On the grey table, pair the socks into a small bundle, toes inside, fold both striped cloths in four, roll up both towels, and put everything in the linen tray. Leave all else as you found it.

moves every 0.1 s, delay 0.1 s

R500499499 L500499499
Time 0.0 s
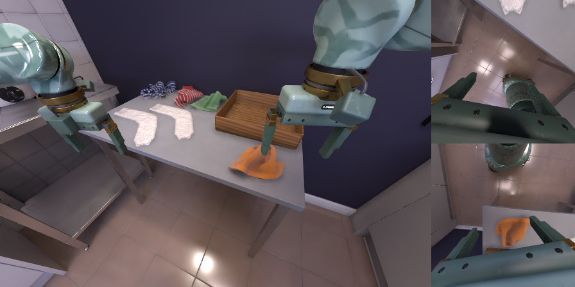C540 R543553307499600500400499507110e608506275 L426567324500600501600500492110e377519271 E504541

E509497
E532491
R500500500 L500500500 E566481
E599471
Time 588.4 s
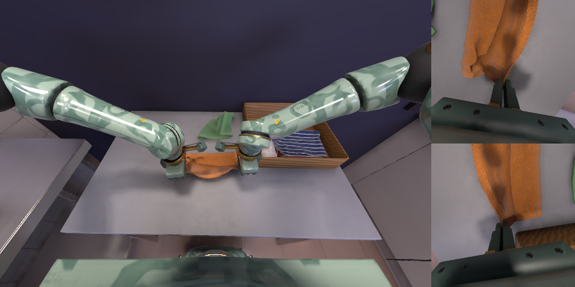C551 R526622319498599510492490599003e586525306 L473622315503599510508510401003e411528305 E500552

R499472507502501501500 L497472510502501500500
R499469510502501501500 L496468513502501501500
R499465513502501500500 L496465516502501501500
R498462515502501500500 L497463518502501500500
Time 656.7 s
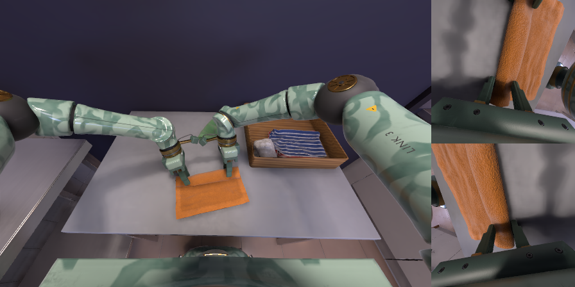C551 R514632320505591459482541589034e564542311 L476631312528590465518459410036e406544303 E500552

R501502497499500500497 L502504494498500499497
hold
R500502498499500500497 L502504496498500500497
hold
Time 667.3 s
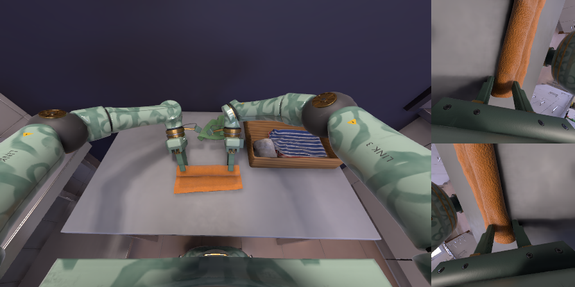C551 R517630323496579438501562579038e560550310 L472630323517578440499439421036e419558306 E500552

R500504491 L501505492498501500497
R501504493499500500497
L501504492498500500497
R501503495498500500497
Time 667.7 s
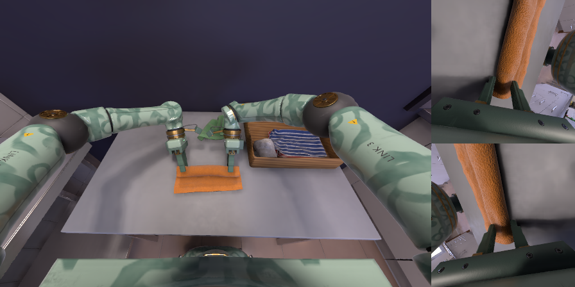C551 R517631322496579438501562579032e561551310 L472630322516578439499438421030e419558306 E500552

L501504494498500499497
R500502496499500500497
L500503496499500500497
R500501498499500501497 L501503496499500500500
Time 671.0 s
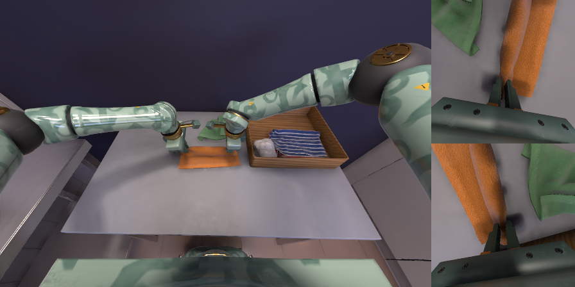C551 R517626345497598518501482598013e572530310 L472626344517597517499517402009e403552300 E500552

R500501490518500500500e505504500 L500501490518501500500
R500501489518500500500e502504500 L500501489518500500500
R500502488516500500500e496504501 L500502488516500500500
R499501488514500500500 L500502488514500500500
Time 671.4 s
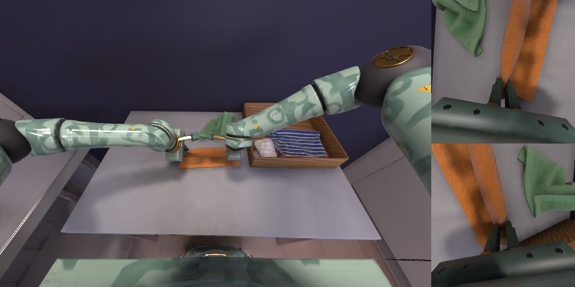C551 R517627342497591542501458591013e574531310 L472626341517589541499542409009e398555296 E500552

R500503488512500500500 L500503488512500500500
R500502489511500500500 L500502489511500500500
R500503488e489501501 L501502488
R500503488501500500500 L500503488501500500500
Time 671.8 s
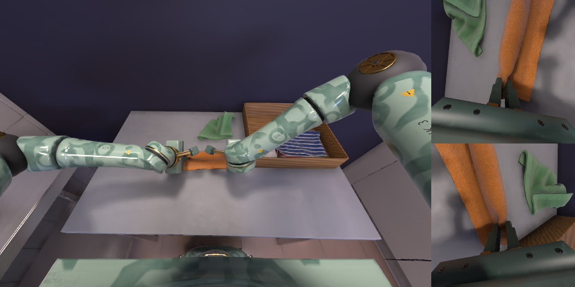C551 R517628337497581558501442581013e571533311 L472627336518580557499558418009e395561292 E500552

R500503489498500500500 L500503489
R501503490497500500500 L500503490498500500500
L500502494
R500500498
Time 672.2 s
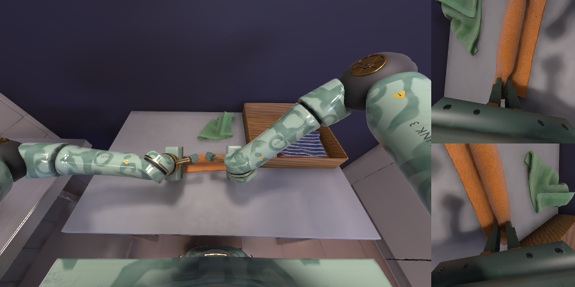C551 R517629333497582558501442582013e569533311 L472629332518580557499558419009e394563291 E500552

hold
hold
hold
R500501498498500500500 L500500498498500500503
R500501496496500500511 L500501496496500500515
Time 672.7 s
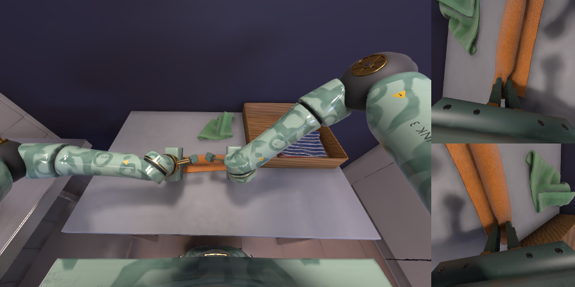C551 R517629333497582557501443582013e569533311 L472629331518580557499558418009e394563291 E500552

R500501495495500500500 L500501496495500500500
R500501494495500500507 L500500495495500500500
R500500492495500500500 L500500492495500500500
R500500490495500500500 L500500490495500500504
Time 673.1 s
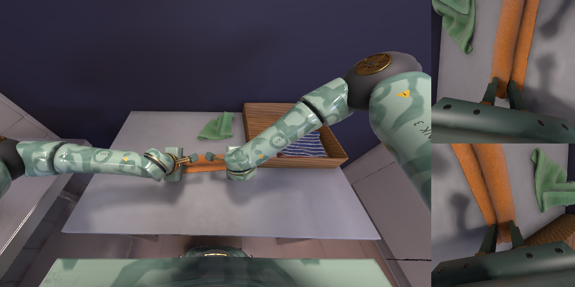C551 R517630331497585552501448585026e571533311 L472629330518584551499552415024e394562291 E500552

R500499488495500500500 L500499488495500500500
R500499487495500500504 L500499487495500500500
R500499488496500500500 L500499488495500500500
R501499490495500500506 L500499490495500500508
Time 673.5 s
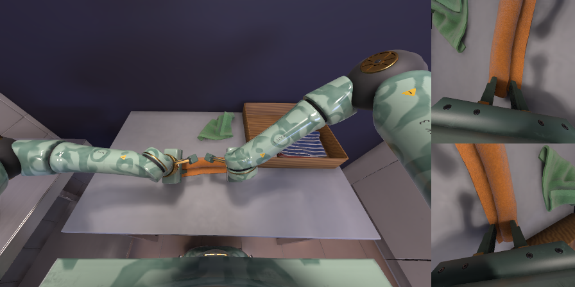C551 R517630326497589546501454589030e572533310 L472629325518587545499546411028e394561291 E500552

R501494492491500499500 L500493492491500500500
R500488494487500500506 L500487494487500500506
R500483496485500500500 L500483497485500500500
R500482498484500500505 L501483498484500500505
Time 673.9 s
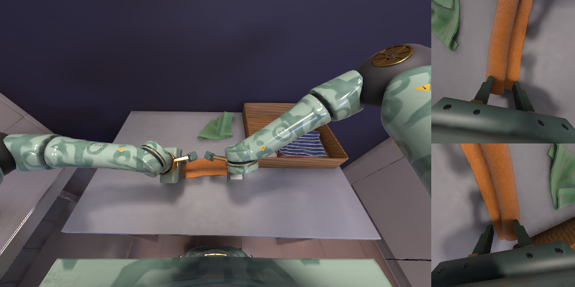C551 R517627323497594535501466594042e574530310 L472627321518592534499534406042e393557292 E500552

R500486503483500500500 L500486502482500500500
R500492508481501500504 L500491508481500501505
R500495514481501500500 L500495514481500500500
R500496517481500500505 L500496517481500500504
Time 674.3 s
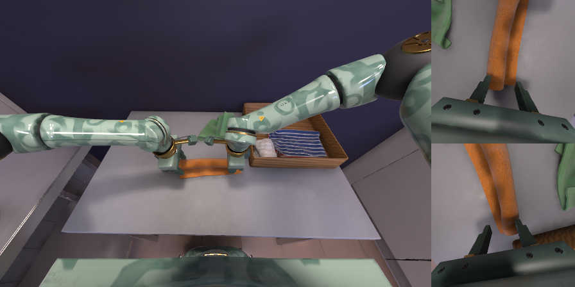C551 R517621324497599510501490599051e578527309 L472621323517598510499510400052e396549296 E500552

R500496517481500500500 L500496517481500500500
R499497514482500500500 L501496514482500500500
R499498508489499501500 L501498508489499500500
R500499502496499501500 L500499502
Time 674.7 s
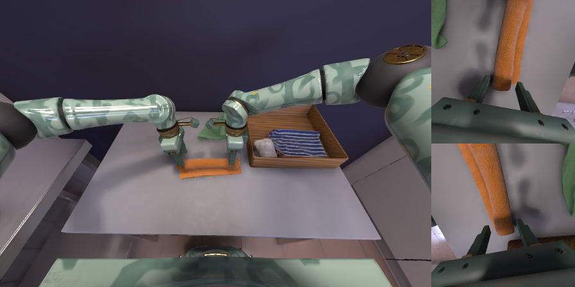C551 R517620331497598483502517598056e575532310 L472620330517597482499482402056e404548302 E500552

R500499499 L500499499500500500500
hold
hold
hold
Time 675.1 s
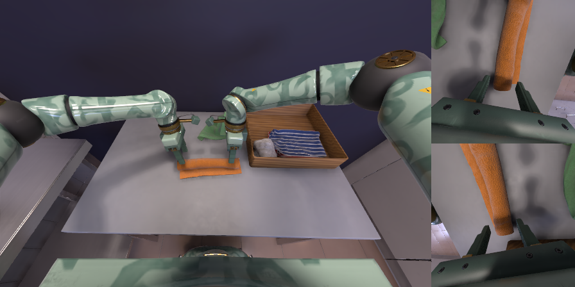C551 R517620332496598479501521598056e574533310 L472619330517596479499479402056e405548302 E500552

hold
R501501500494500499500 L500501499494499500500
R501502501488500499500 L500503500488499500500
R500504502485499500500 L500504502485499500500
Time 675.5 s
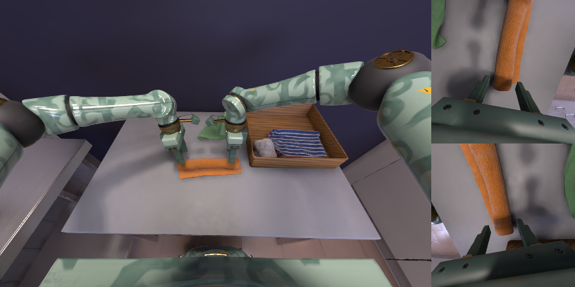C551 R517620332497597476501524597056e573534311 L472620331517596476499476403056e406548303 E500552

R500504502485499500500 L501504502485499500500
R501505500485499500500 L501504501485500500500
R501506500486499500500 L501506500486500500500
R500510500490500500500 L500510500490499500500
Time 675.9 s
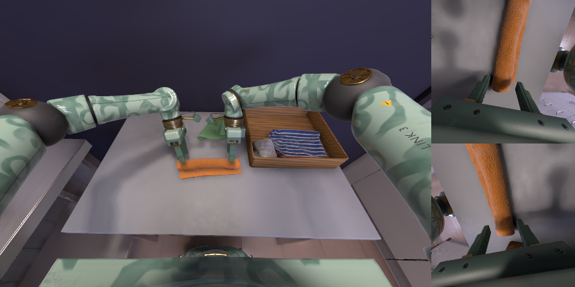C551 R517622332497589455500545589056e565541311 L473621331517588456500455411056e415552306 E500552

R499513500494500500500 L500513499493499500500
R500514499495500500500 L500513499495500500500
R500513498496500500497 L500513498496500500497
R500509498497500499500 L500510498498500500500
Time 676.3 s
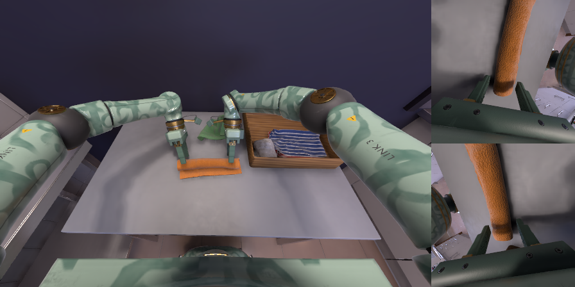C551 R517627332497583444499556583056e557549310 L473626331518582445501444417056e422557307 E500552

R500505497 L500506497499500500497
R500503496500500500497 L500503496
R500503495 L500504495500500500497
R500503494499500500497 L500504493
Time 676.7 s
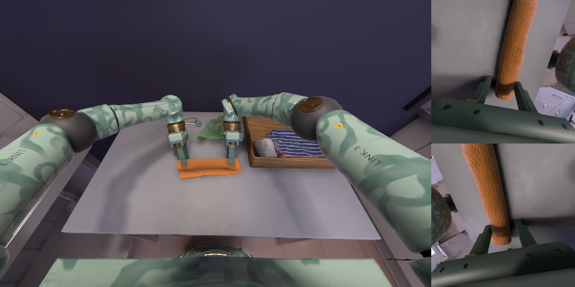C551 R517630332497582442500558582050e555552310 L473629331518581444501443418050e423559307 E500552

R500504492 L500504492499500500497
R500504492499500500497 L500505490
R500504490 L500504491498500500497
R501504491498500500497 L500505490
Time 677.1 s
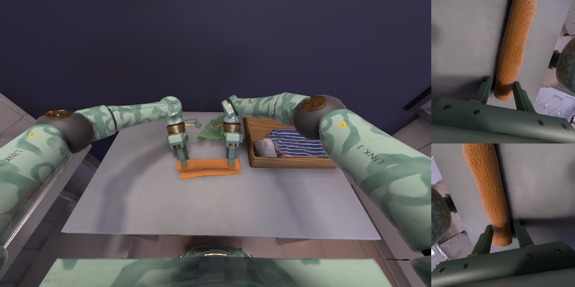C551 R517630330497582443500557582044e557552310 L473630329518581444501443418044e421559306 E500552

R501504490 L500505491498500500497
R501504492498500500497 L500505491
R500505492 L500505492497500501497
R500504494498500500497 L501505491
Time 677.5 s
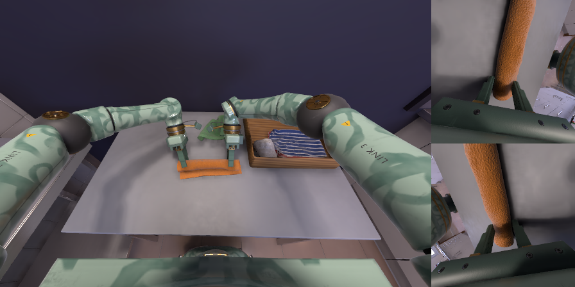C551 R517631329497582442499558582038e558551310 L473630328519581444501443418039e420559306 E500552

R500504493 L501505493498501500497
R501504494499500500497
L500504494498500500497
R501503496499500500497
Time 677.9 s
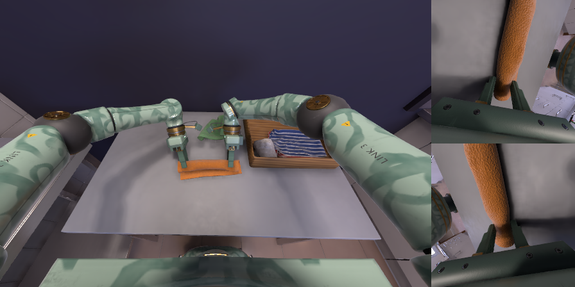C551 R517631328497582442499558582032e558551310 L473630328518581443500443418033e421559306 E500552

L500503496499500500497
R500502497499500500497
L501502497499500500497
R500501498499500500497
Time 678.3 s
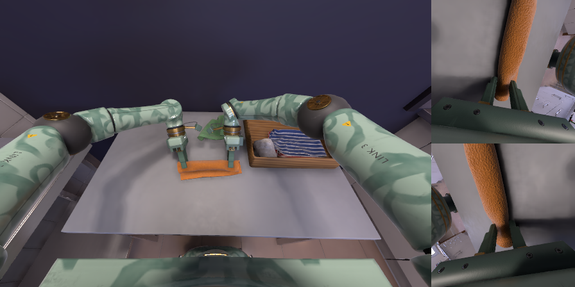C551 R517631328497581442499558581027e558552310 L473631327518580443501442418027e420559306 E500552

L501502497499500500497
R500501499500500500497
L500501498500500499497
R501500500500500500497
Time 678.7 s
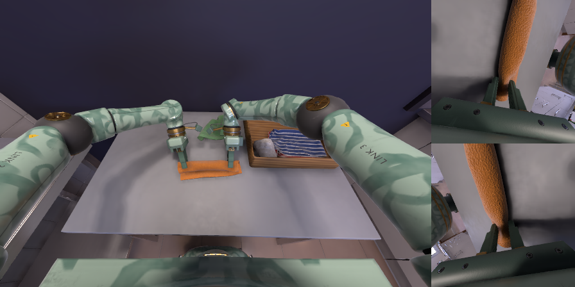C551 R517632327498581441499559581023e558552310 L473631327517580442501441419022e421560306 E500552

L500501499500500500497
R501501500500500500497
hold
R500500500501500500497
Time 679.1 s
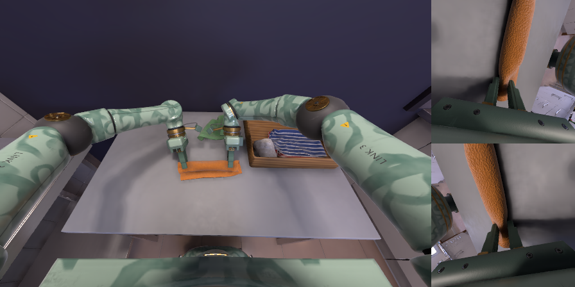C551 R517632327497581441499559581019e558552310 L473631326518580442500441419019e421560306 E500552

R500500500
hold
R501500501
R501499501502500500500 L500499500502500500500
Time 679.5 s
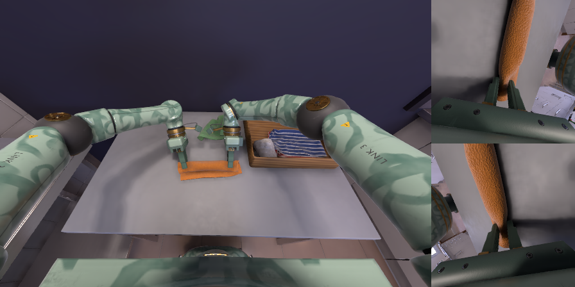C551 R517632327497581441499559581018e558552310 L473631326518580442501441419019e421560306 E500552

R501498501503500500500 L500498500503500500500
R501497501504500500500 L500497501504500500500
R501497502506500500500 L500497501505500500500
R501496503511500500497 L500496502510500500500
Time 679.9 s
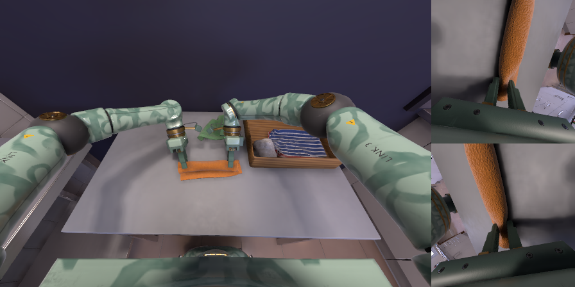C551 R517631327497583444500556583018e560550310 L473631326518582445500444417019e419559306 E500552

R501495504515500500500 L500495504514500500500
R500495505516500501500 L500494505516500500497
R499496507517500501500 L500496507517500500500
R500497511518500500500 L500497511518500500500
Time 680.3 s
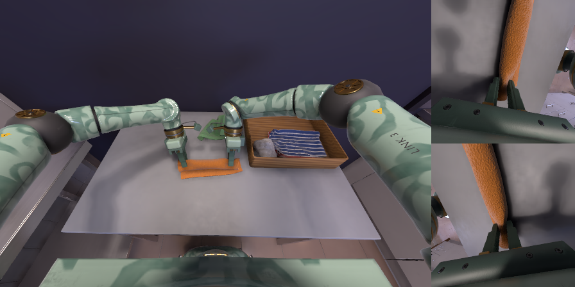C551 R517629329497592460499540592016e568544311 L473629328518590461500460408018e412556304 E500552

R500497515518500500500 L500497516518500500497
R500497519518500500500 L500497521518500500500
R500497523518501500500 L500497524519501501500
R500498524518501500500 L500498524519501500500e494496498
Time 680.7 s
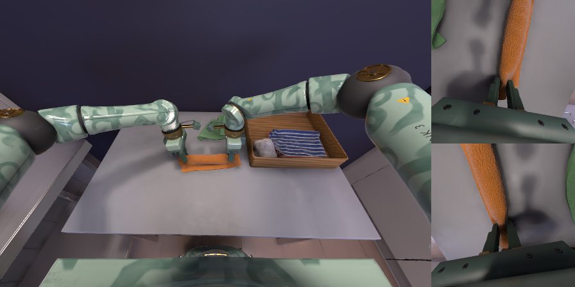C551 R517628335497599486500514599016e572537311 L473628334518597485500485401016e406554302 E500552

R500498522519500500497 L500498521518501500500
R500499516519500500500 L499499516518500500500
R500498509519500501500 L499499510519500500500
R501500501518500500500e504494499 L500500502519500500500
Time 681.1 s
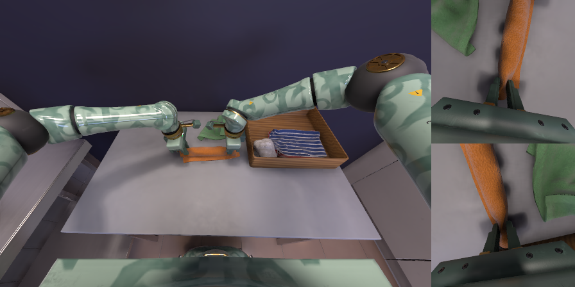C551 R517627344497599512500488599015e573533310 L473627343517598512499512401016e404553301 E500552

R501500495518500500500e506499499 L500500495518500500500
R501501491518500500500e503505500 L500501491518501500497
R500501490517500500500 L500501490518501500500
R499501490515501500500 L500501489515500500500
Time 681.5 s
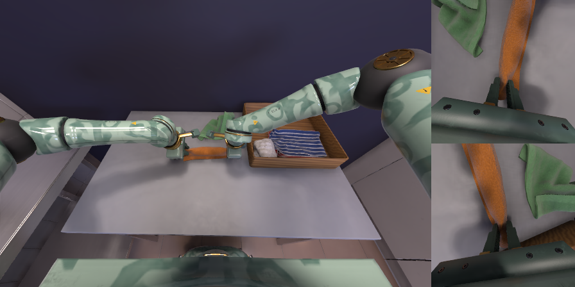C551 R518627343497593538500462593015e575532310 L473627342518591537499538407015e398555297 E500552

R499501490514501500500 L500501489513500500500
R500501489513500500500 L500502490512500500500
R500501489510499500500e486499501 L500502490511500500500
R500502489505500500500e486496501 L500501489
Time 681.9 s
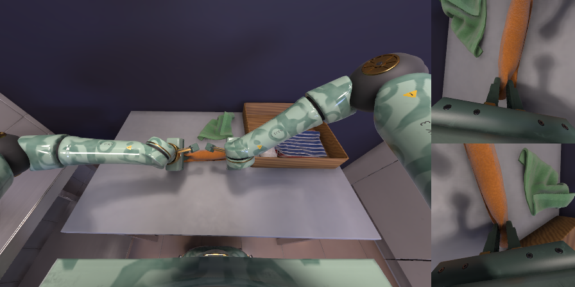C551 R517628339497583556501444583015e573534310 L473628338518582554499555417015e395561292 E500552

R500502490e491496501 L500502489
R501503491e495498501 L500503490499500500500
R501502493499500500500 L500502493
R500501495
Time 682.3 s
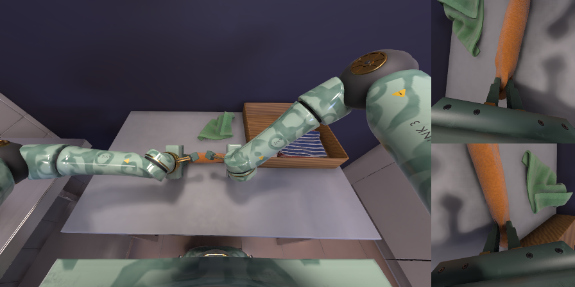C551 R517629334497580559501441580015e568532311 L473628334518579558499559420015e394564290 E500552

L500500498
hold
hold
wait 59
R500500498497500500500 L500500498497500501500
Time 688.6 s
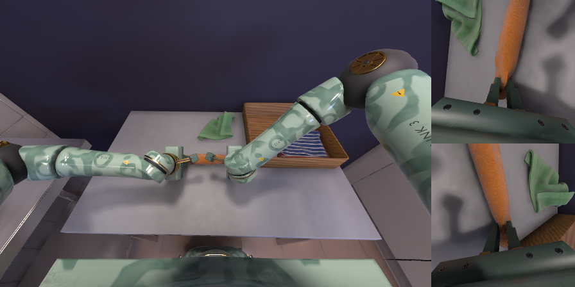C551 R517629333497581559501441581015e568532311 L473629333518579558499559419015e394564290 E500552

R500501496495499501513 L500501496495499501513
R500501496494499501500 L500501495494499501500
R500500494494500501503 L500500494494499501500
R500499493495500501500 L500499493494500501500
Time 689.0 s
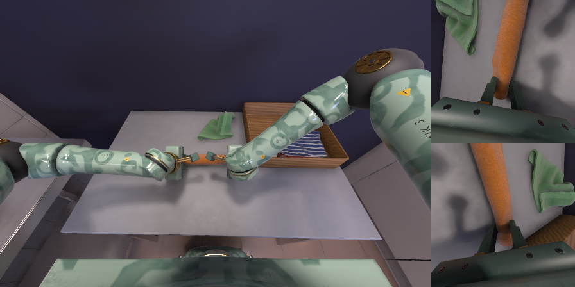C551 R517629332496584554501446584028e570532311 L473629331517583554499554416028e395563291 E500552

R501500490495500500500 L500499491495500500503
R501500489495500500500 L500500489495500500500
R500499488495500500503 L500500487495500500500
R500499489495500500500 L500499488495500500500
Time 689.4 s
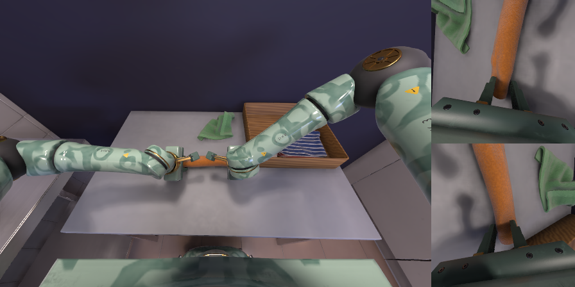C551 R517629328495588548501452588030e572531310 L473629328517587547499548412031e395562292 E500552

R500498490494500500506 L500498490494500500507
R500493492491500500500 L500493493491500501500e502486506
R500488494487500499505 L500487495487500501506
R501484496485500499500 L500483496485499500500
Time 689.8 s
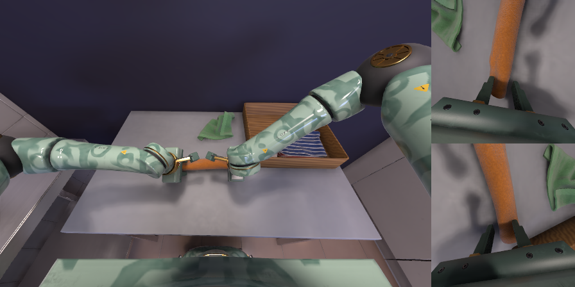C551 R517628324495592539501461592039e574530310 L473628324516591538499539408038e395559293 E500552

R500483498484500500506 L500483497484500500506
R500487502484500501500 L500487502484500500500
R500492506484500500506 L500492507484500500506
R500496511484500500500 L500496511484500500500
